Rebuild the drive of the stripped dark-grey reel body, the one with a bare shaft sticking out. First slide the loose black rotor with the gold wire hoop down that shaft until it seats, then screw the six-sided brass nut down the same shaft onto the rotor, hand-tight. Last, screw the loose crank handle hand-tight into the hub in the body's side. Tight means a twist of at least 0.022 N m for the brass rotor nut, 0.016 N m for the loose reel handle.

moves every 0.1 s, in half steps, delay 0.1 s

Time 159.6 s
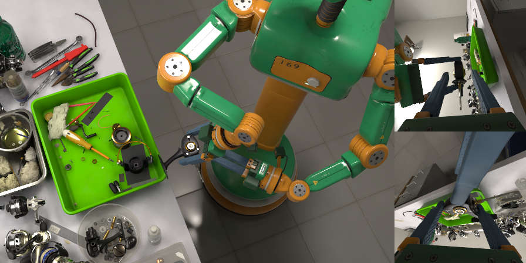C567 R515783357447584512478500403069e506726379 L530782355409500542500600500049e627769354

R502498502 L502498502
L489498509500498500500
L469496516498496500496
L455498521
L451498523498498498496
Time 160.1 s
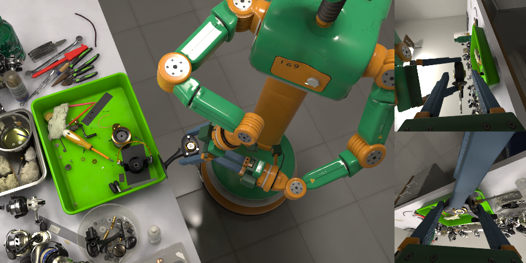C567 R515783357447584512478500402069e506726379 L526781357409500541500600500046e626769354

L451498523
L453500523
L457500521500498500500
L461500521
L469500516
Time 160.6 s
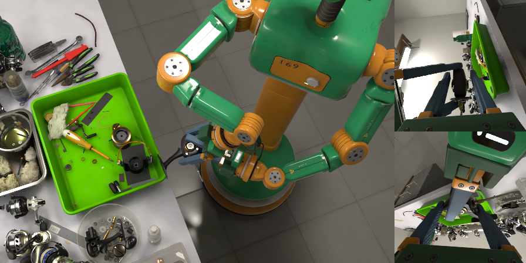C567 R515783357447584512478500402069e506726379 L513781362408501540500600499042e615769356

L477500512500500500497
L488500507
L498498504
hold
hold
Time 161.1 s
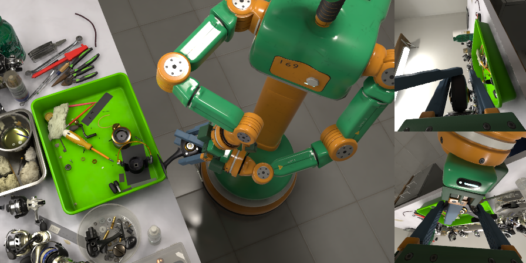C567 R515783357447584512478500402069e506726379 L508781365408500540500600499039e609768357

hold
hold
L502498500
L500498498500500500461
hold
hold
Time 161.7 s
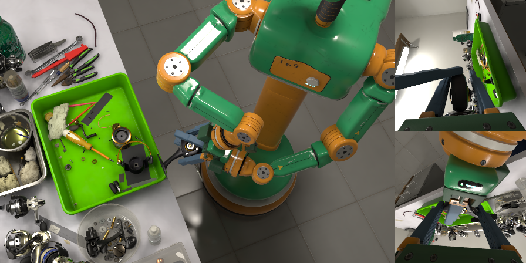C567 R515783357447584512478500402069e506726379 L507781364408500540500600499032e609768357

hold
hold
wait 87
R504498502500500502511
hold
R502498502500500500500
